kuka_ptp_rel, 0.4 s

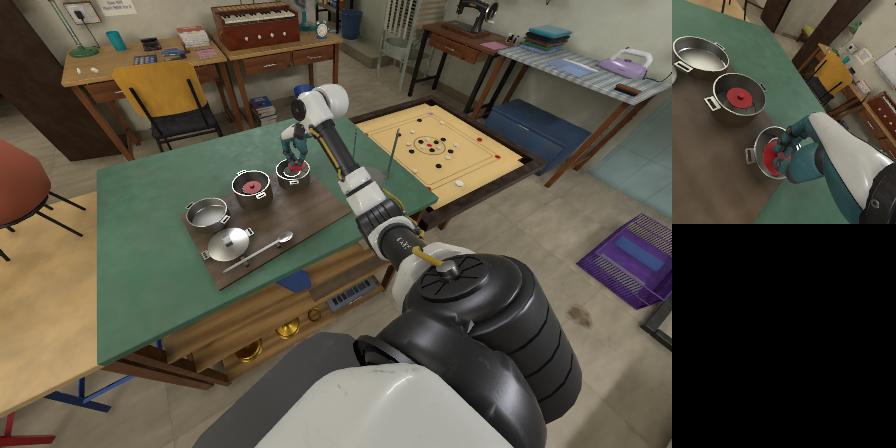R joints 40 31 86 42 -89 -17, 583 -399 116, -1 0 -100, 95 30 -1, 5, tips 16 36 124, 24 55 125, 6 57 125, -10 42 56, -22 42 51. Torso joints 333. Base. Camera 70 -58 586, 43 -44 -79, -69 -73 3

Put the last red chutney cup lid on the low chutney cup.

PTP_REL {A1 12.62, A2 -3.41, A3 -22.24, A4 1.19, A5 1.37, A6 -20.30}
GRIP(0.0)
